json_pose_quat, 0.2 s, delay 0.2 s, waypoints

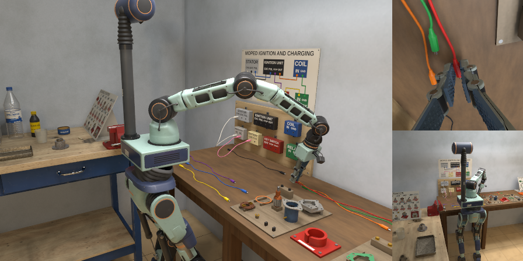R 532 -316 44, -2 33 -94, -100 -7 0, 11. Base. Camera -521 -1186 599, 50 83 -25, 86 -52 0
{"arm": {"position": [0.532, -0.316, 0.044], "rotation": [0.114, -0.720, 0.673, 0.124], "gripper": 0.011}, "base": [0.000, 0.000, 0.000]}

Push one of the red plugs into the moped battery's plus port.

{"arm": {"position": [0.553, -0.223, 0.104], "rotation": [0.135, -0.594, 0.786, 0.105], "gripper": 0.006}}
